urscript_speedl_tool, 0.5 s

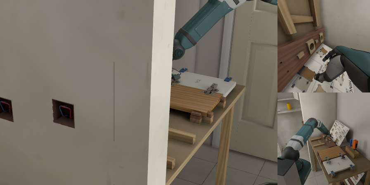R -25 700 1548, -61 72 33, -46 2 -89, 34, tips 15 13 125, 15 81 126, 7 43 74. Base. Camera 825, 1 41 91, 100 -2 0

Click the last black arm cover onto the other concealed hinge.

speedl(in_tool([0.049, 0.001, 0.051, 0.00, 0.00, 0.00]), a=5)
rq_move(164)
set_thumb([0.000, 0.000, 0.000])
set_index([0.000, 0.000, 0.000])
set_middle([0.000, 0.000, 0.000])
set_base([0.000, 0.000, 0.000])
